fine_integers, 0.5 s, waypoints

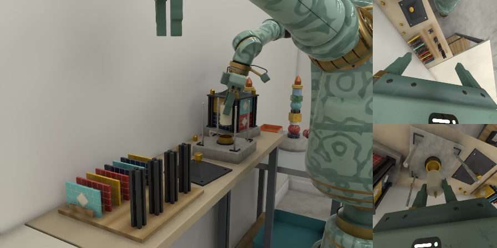R 428 -30 146, 23 15 -96, -55 83 0, 36. L 360 360 388, 0 0 -100, -78 62 0, 110. Base. Camera -83 943 379, 55 -80 -25, -83 -56 0
42759,-3013,14608,-8289,27478,1130,3618,36013,35997,38780,13632,-28250,-9,11000,0,0,0

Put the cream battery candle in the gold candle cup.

42692,-3111,11307,-8277,27455,1146,124,36006,35994,38783,13633,-28248,-10,11000,22,-7,-5
